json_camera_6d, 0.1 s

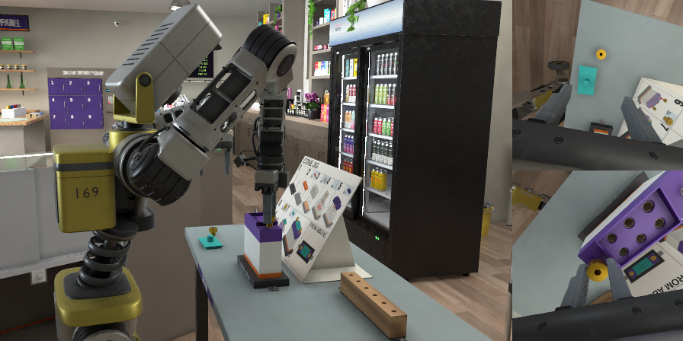R 33 113 1223, -1 99 16, 27 -15 95, 27. L -134 1 1583, -1 99 16, 97 -3 24, 72. Base. Camera 479, 1 -99 -16
{"right": {"position": [0.033, 0.113, 1.223], "rotation": [-0.963, -0.055, 0.263, 0.269, -0.151, 0.951], "gripper": 0.027}, "left": {"position": [-0.134, 0.001, 1.583], "rotation": [-0.240, -0.157, 0.958, 0.971, -0.032, 0.238], "gripper": 0.072}, "base": [0.000, 0.000, 0.000]}

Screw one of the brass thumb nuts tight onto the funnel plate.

{"right": {"position": [0.031, 0.115, 1.224], "rotation": [-0.730, -0.119, 0.673, 0.683, -0.110, 0.722], "gripper": 0.000}, "left": {"position": [-0.134, 0.001, 1.583], "rotation": [-0.240, -0.157, 0.958, 0.971, -0.032, 0.238], "gripper": 0.072}, "base": [0.000, 0.000, 0.000]}
